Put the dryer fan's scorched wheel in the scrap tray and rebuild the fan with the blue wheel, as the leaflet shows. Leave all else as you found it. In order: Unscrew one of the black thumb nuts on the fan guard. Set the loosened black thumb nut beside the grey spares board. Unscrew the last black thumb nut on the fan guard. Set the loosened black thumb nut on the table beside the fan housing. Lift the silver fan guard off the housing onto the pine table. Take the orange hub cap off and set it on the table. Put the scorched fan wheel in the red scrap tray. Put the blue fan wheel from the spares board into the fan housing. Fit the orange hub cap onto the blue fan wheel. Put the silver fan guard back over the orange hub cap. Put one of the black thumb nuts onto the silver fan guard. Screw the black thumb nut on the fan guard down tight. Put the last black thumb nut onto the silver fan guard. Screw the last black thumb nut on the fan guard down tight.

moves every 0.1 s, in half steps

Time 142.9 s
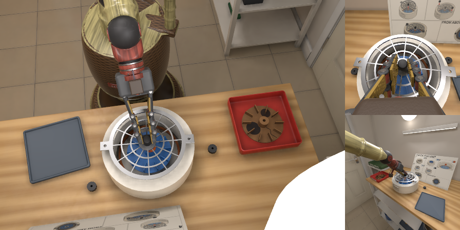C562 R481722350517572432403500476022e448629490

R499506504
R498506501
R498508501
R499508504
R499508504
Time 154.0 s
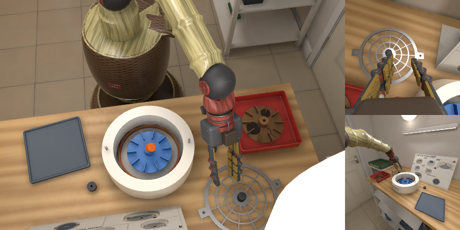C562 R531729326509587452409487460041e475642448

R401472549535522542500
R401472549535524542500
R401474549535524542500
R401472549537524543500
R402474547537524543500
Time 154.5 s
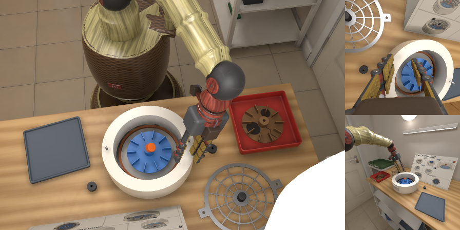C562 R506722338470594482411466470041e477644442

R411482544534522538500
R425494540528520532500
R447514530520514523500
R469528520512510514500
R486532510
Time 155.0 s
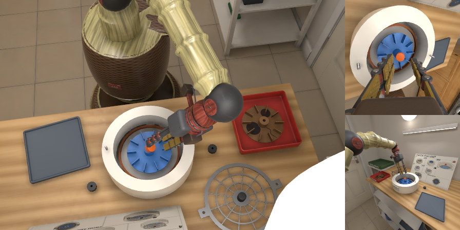C562 R490723346448585507416451474041e479650434

R494522505503502503500
R497510503
hold
hold
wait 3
R499498504
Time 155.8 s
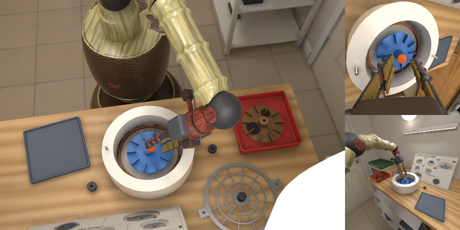C562 R489727346447584509417451474041e479651433

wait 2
R499496502
hold
R499498502500500500495
R495502503498508499500
R491506501498518501500
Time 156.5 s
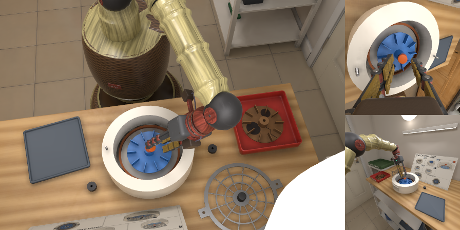C562 R489727346447584510416451476041e480652433

R487512502496526501500
R485518502495530503500
R482518505498522501500
R485518508
R489510507
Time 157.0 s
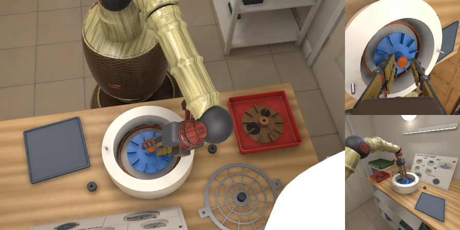C562 R486732346449584518414449493036e478655429

R492504506500498500480
hold
R498500501500502500500
hold
hold
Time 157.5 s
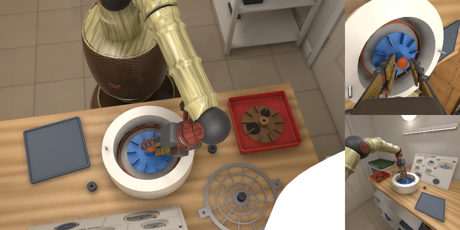C562 R485734347449584518414449493031e478655428

hold
hold
hold
hold
R499494502
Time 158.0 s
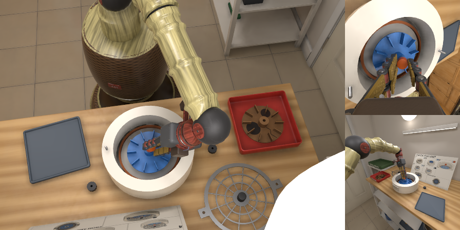C562 R485733347449584518414449493024e478655429

R501490502498500499500
R501486502499498498500
R501484502499498496500
R499482504497496489500
R497482503495494482500
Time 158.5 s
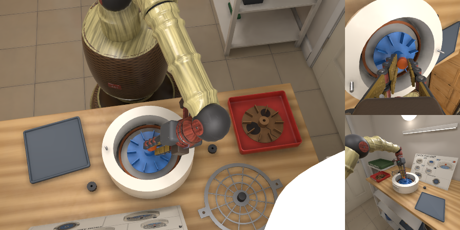C562 R486731347452586516412452492024e477653430

R492482506493492475500
R490484505493490469500
R489488507492486464500
R488492507491486462500
R488494507492488464500
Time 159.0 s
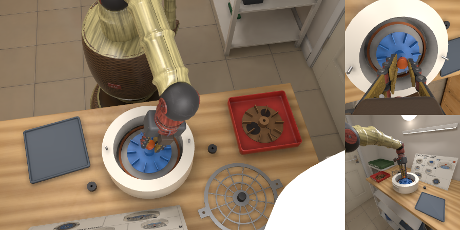C562 R484729348476597507404477485024e467643441

R488496505492488466500
R491500503494490471500
R493500504494492477500
R495498503496494486500
R496498505499496491500
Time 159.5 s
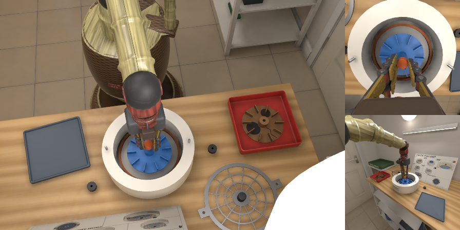C562 R482729348498600500403499478024e459638448

R497496503
hold
hold
hold
R499498504
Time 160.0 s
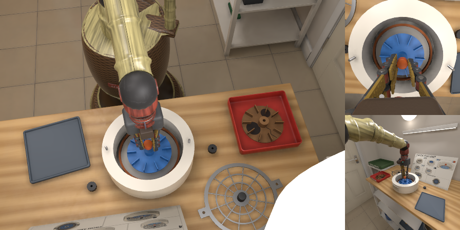C562 R481729348500600500403500477024e458638448

R499502504
R499506504
R497508503
R498508501
R498508501
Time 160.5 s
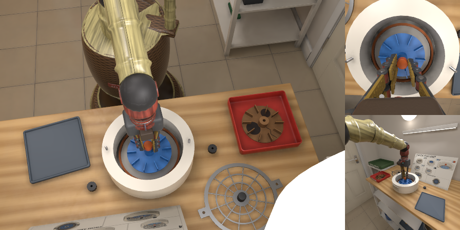C562 R481732348500600501403500477024e458638447

R499508502
R499508504
R499508504
R499506504
R499508504
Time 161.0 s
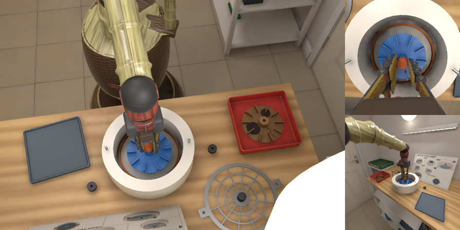C562 R481734348500600500403500477024e458639447

R499512504
R499516504
R499518504
R499518504
R499498502500500500500
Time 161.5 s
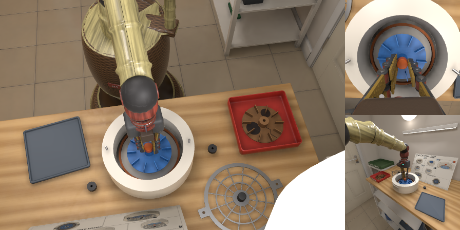C562 R481735348500600500403500477024e459639447

hold
hold
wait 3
R499494504500502500500
hold
R499492504
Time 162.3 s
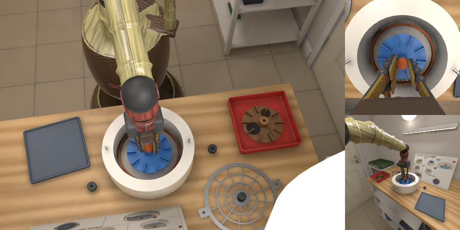C562 R481735348500600500403500478024e459639447

hold
hold
R499496504
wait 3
R499496504500500500515
hold
hold
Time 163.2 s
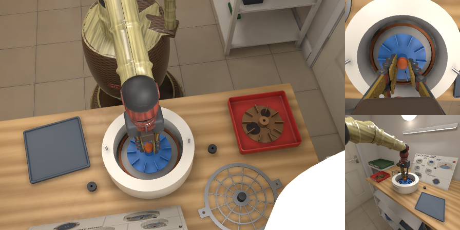C562 R481735348500600500403500478026e459638448

hold
hold
hold
R498494501
R498484501
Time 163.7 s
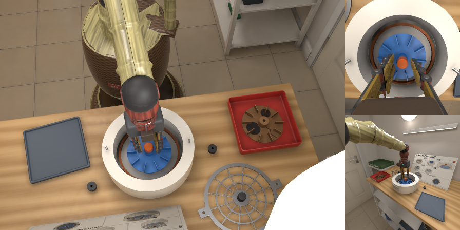C562 R481734348500600500403500478039e459639447

R499468502
R499452502
R506444500498498499497
R520450496494496498500
R541464488487492496500
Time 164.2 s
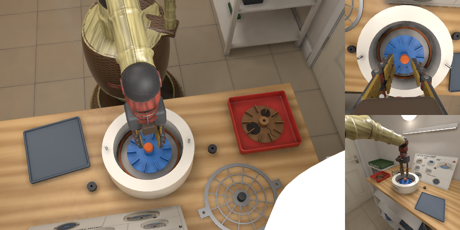C562 R484723347501600497403500476039e459637450

R566482476477490493500
R585498467469488491500
R597506465466486488500
R601510464464484487500
R602512462463486485500
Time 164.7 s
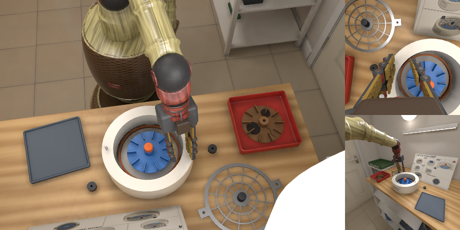C562 R508724338511595471407500464036e463636453

R602510462463486485500
R602508462463486483500
R603510464463488483500
R600514466465488483500
R591518469469488484500
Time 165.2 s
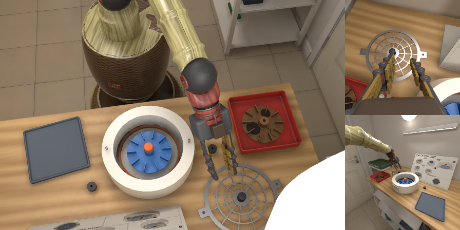C562 R534728327527580446411499454036e469639453

R573526474475492486500
R549536484481494488500
R525544493
R506546500495498496500
R499536502
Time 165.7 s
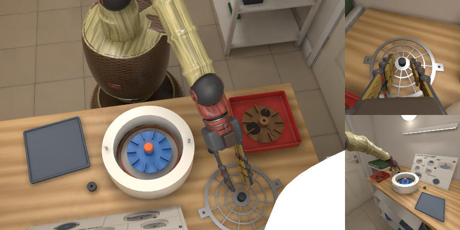C562 R544739324534572439413500451036e474644449

R499522504
hold
hold
R498496501
hold
R500498500
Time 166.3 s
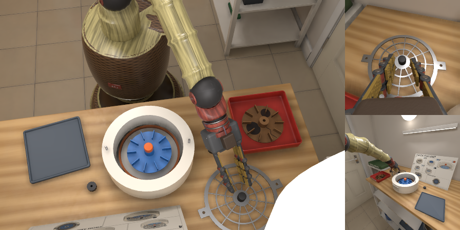C562 R544741324534572439413500451036e474645448

R501502496
R505508491
R507518485
R509522484
R509524484
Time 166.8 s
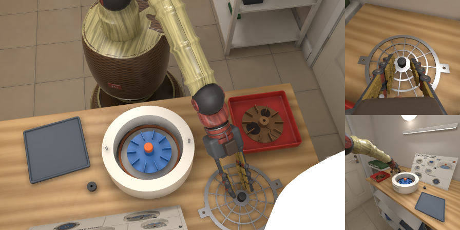C562 R545745320534572439413500451036e477648445

R508518488
R505512491498498501500
R501504496498498501476
R500500500500500500500
R499496502501502498500
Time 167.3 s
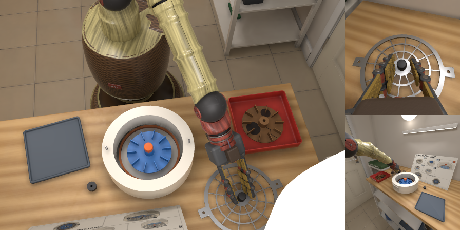C562 R547749318534572439413499451035e478651442

hold
hold
hold
hold
hold
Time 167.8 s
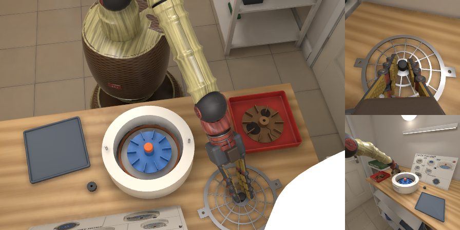C562 R547749318534571439413500451022e478651442

R498486501
R497470503
R499442502
R499422504
R499410502
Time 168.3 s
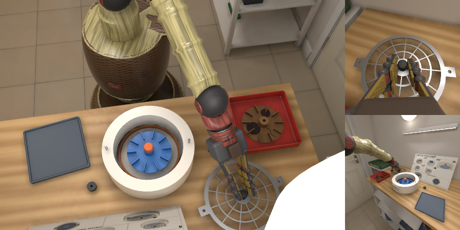C562 R547740318534572439413500451022e477648444

R497406503
R490412505
R480420511500502500500
R458438521500504500500
R436456533500506500500
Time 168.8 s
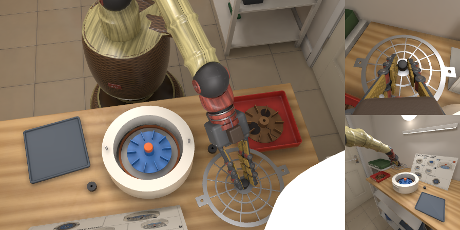C562 R543720320533572439412500452022e472641451

R414472543500508500500
R401480549500510500500
R396488552500510500500
R396490552500510500500
R396490552502512501500
